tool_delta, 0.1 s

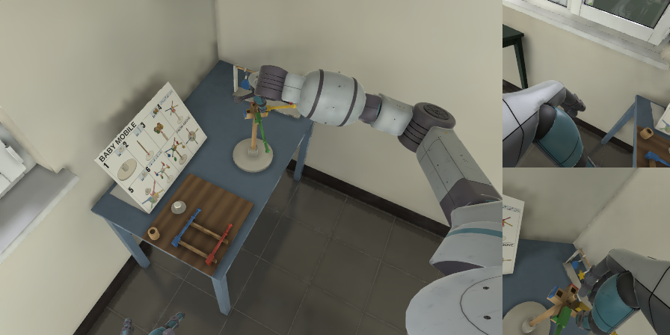R 48 908 855, 12 99 9, -20 -6 98, 23, tips 21 36 153, 34 79 155, 9 80 154. L -245 1029 176, 5 72 69, 97 -19 12, 119, tips 21 14 152, 30 -130 154, 6 -130 154. Base. Camera 1251, 1 84 55, 100 -2 0

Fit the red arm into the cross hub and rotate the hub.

R531457501493507491499t500500500i500500500m500499500 L500500500t500500500 B500500500
